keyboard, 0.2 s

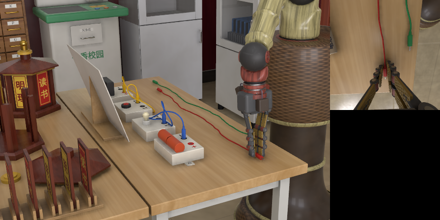R 250 606 1286, 4 100 -8, 91 0 41, 12. Camera 1407, -1 35 94, 100 3 0

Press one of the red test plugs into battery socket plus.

> r6 x12
